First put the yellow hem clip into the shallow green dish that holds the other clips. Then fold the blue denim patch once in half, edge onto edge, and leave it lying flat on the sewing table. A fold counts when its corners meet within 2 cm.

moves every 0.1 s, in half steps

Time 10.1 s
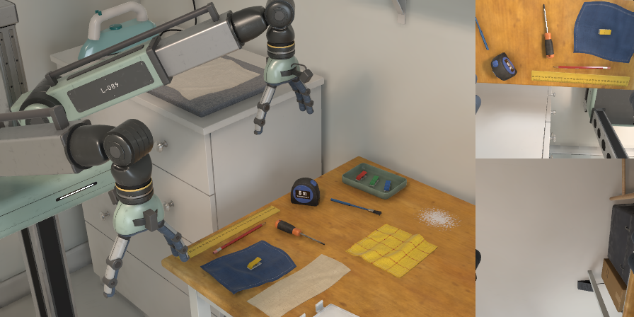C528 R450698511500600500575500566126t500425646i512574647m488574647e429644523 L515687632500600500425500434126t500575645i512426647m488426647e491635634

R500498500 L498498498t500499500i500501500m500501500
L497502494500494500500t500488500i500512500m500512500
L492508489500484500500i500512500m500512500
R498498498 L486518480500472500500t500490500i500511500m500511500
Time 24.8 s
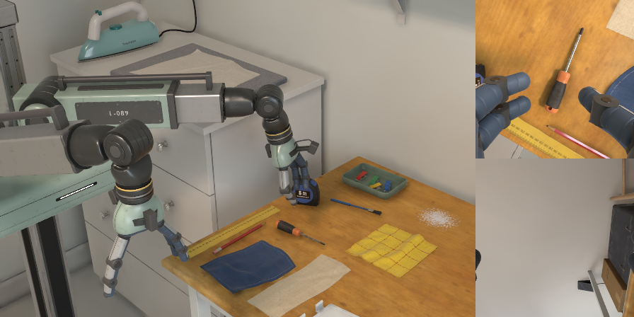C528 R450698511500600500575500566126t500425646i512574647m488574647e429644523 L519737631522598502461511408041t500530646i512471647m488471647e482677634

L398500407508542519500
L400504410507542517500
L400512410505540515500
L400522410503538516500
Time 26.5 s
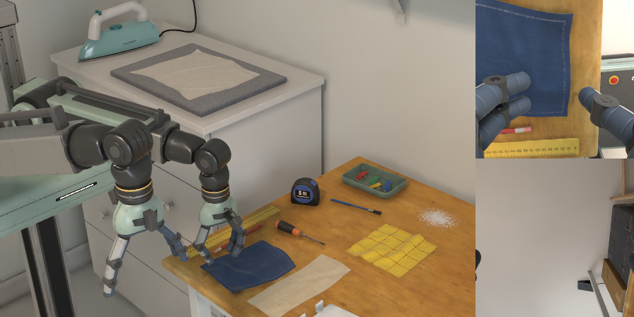C528 R450698511500600500575500566126t500425646i512574647m488574647e429644523 L477750593500600500416500445041t500530646i512471647m488471647e454686605

L502526498
L502546498
L502558498
L500556498
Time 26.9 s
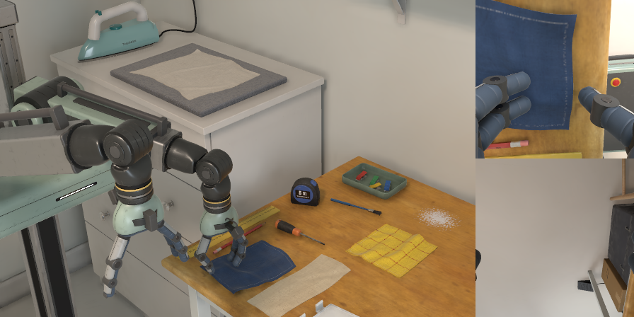C528 R450698511500600500575500566126t500425646i512574647m488574647e429644523 L477758593500600500416500445041t500530646i512471647m488471647e455691604

L500546498
L500530500
hold
L500504500
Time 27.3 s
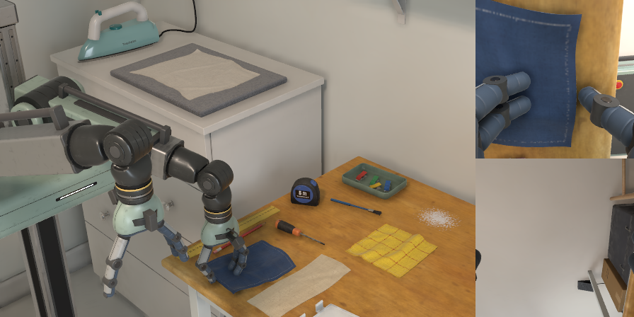C528 R450698511500600500575500566126t500425646i512574647m488574647e429644523 L477763593501600500416500445041t500530646i512471647m488471647e455696604

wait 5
L500502500500502502500t500498500i500501500m500501500
Lt500495499i500504499m500503499
L502502502t500495500i500505500m500505500
L505502503t500497499i500503500m500502500
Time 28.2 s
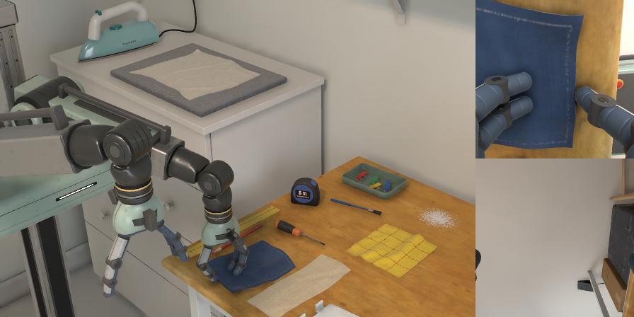C528 R450698511500600500575500566126t500425646i512574647m488574647e429644523 L477763593500600500416500446035t500526645i512473646m488474646e456696604

L505502505t500493498i500506499m500505499
L507502505t500489497i500509498m500508498
L507502505t500490497m500508498
L507502505t500493498i500507499m500507499
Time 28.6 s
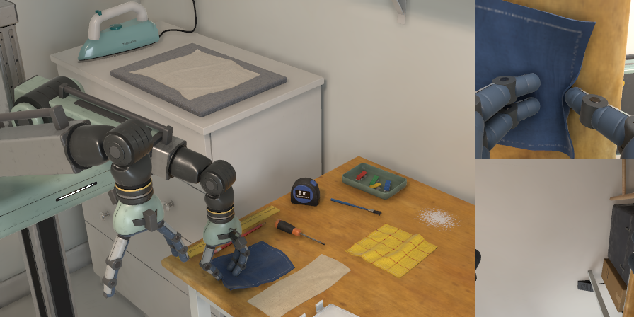C528 R450698511500600500575500566126t500425646i512574647m488574647e429644523 L478763594500600500416500446018t500516643i512481645m488481645e457697605

L507500505t500495499i500505499m500505499
L507500505t500496500i500504500m500504500
L507502505t500496500i500504500m500504500
Lt500497500i500504500m500504500
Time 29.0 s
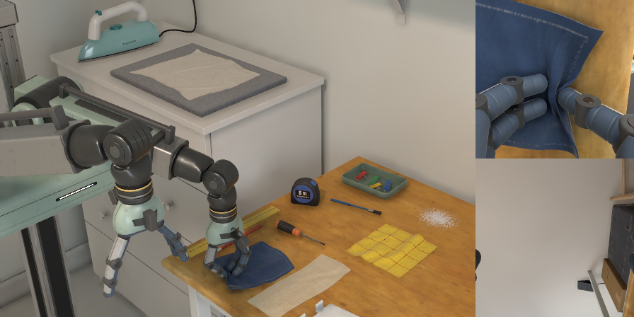C528 R450698511500600500575500566126t500425646i512574647m488574647e429644523 L480763594500600500416500446007t500511642i512486644m488487644e458697605

L505502503t500496499i500503500m500503500
L505502503i500503500m500503500
L507502505t500497499
L507502505t500497499i500502500m500502500
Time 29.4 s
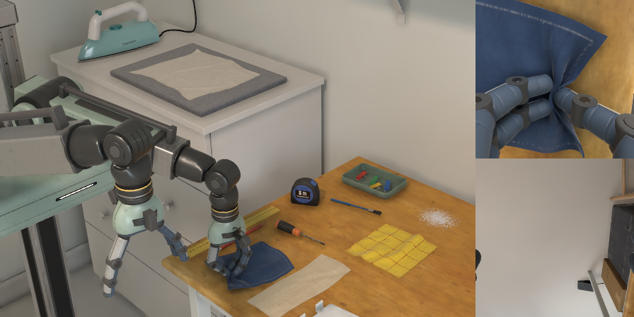C528 R450698511500600500575500566126t500425646i512574647m488574647e429644523 L481764595500600500416500446001t500508642i512490643m488491644e459697606

Li500502500m500502500
Lt500497500
L502502502t500497500
Lt500496499
Li500501500m500502500
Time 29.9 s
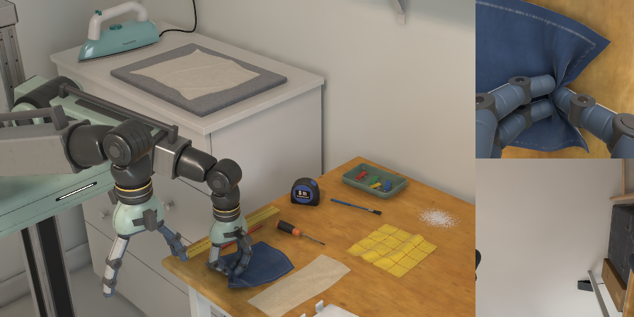C528 R450698511500600500575500566126t500425646i512574647m488574647e429644523 L481764596500600500416500446000t500507642i512492643m488492644e459697606

Lt500496499i500502500
L500504500
hold
Li500502500m500502500
Lt500496498
hold
L502498502
L505486503
L511470506
L518452511t500495498m500503499
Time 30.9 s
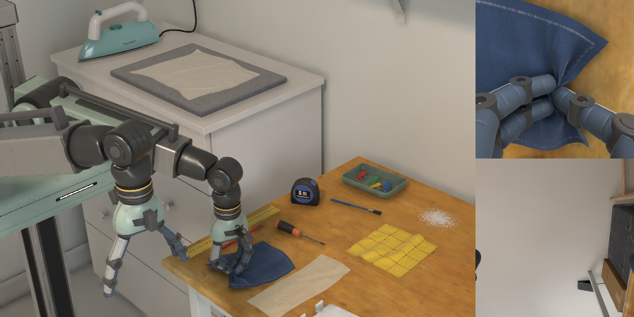C528 R450698511500600500575500566126t500425646i512574647m488574647e429644523 L482762596500600500416500446000t500507642i512492644m488492644e460696606

L527444515500502500500i500503499
L538444521
L550452527
L559468532500502500500
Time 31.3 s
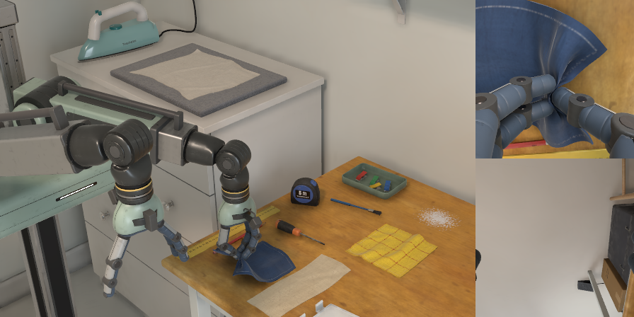C528 R450698511500600500575500566126t500425646i512574647m488574647e429644523 L488753599500600500416500446000t500506642i512492644m488492644e465689609

L557490534
L552516531500504498500
L541530523
L527536515
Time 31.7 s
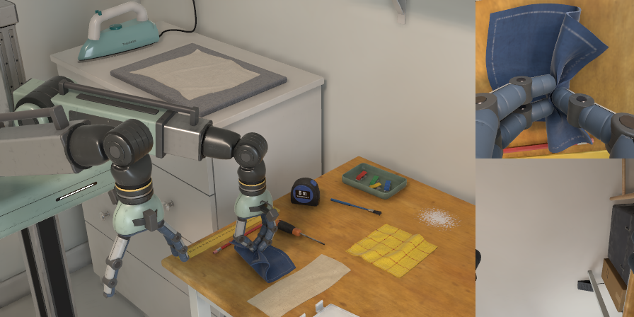C528 R450698511500600500575500566126t500425646i512574647m488574647e429644523 L497754604500600500415500448000t500506642i512492644m488492644e473690612

L516528509
L507518505500500500500
L502506502
hold
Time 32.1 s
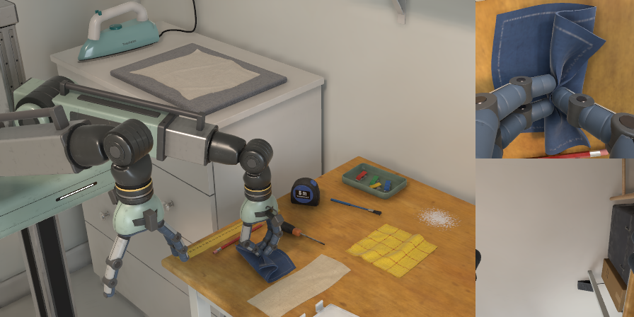C528 R450698511500600500575500566126t500425646i512574647m488574647e429644523 L499758606500600500415500448000t500506642i512492644m488492644e475693613

hold
L498502498500502500500
L497506496
L497510496
L497512496
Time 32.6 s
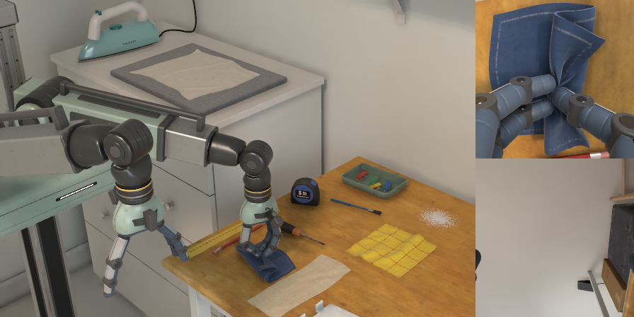C528 R450698511500600500575500566126t500425646i512574647m488574647e429644523 L499759605500600500414500449000t500506642i512492644m488492644e475694613

Lt500499500i500500501m500501500
Lt500506502i500495502m500496502
Lt500510503i500492502m500492502
Lt500510502
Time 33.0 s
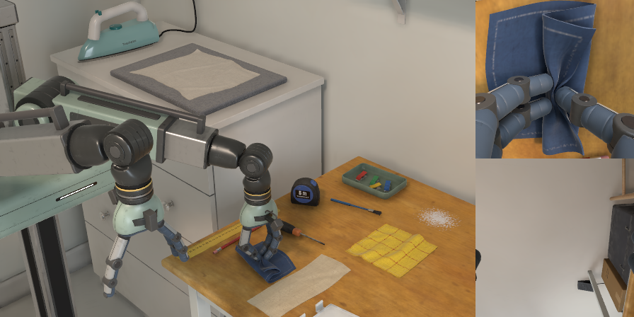C528 R450698511500600500575500566126t500425646i512574647m488574647e429644523 L498760605500600500414500449005t500511644i512489646m488489646e475695613

hold
hold
hold
Lt500506500i500493500m500494500
L498496498t500514500i500486500m500486500
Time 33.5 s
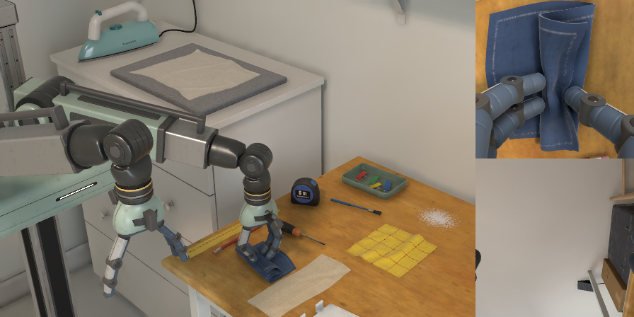C528 R450698511500600500575500566126t500425646i512574647m488574647e429644523 L498760605500600500414500449018t500519645i512483647m488483647e475695613

L498494498i500487500
hold
L498494498
L495494497
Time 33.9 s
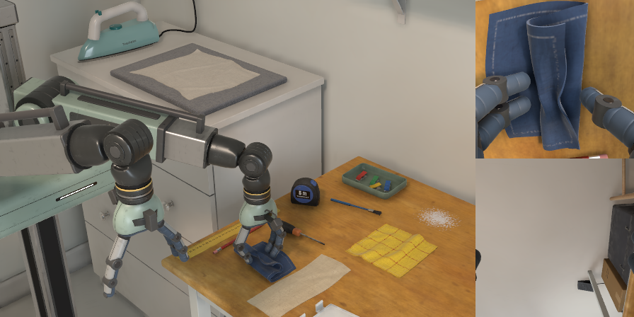C528 R450698511500600500575500566126t500425646i512574647m488574647e429644523 L498760605500600500414500449043t500531645i512471647m488471647e475694613

L495492497
L495492497
L498492498
L505494503
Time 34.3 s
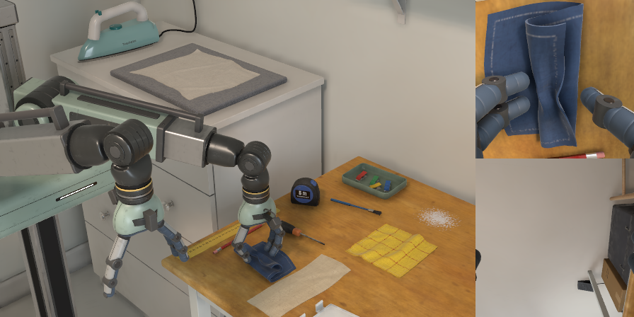C528 R450698511500600500575500566126t500425646i512574647m488574647e429644523 L498759604500600500414500449044t500531645i512470647m488470647e474694612

L514496510
L528500519
L537500524t500496500i500504500m500504500
L543502527t500497500i500503500m500503500
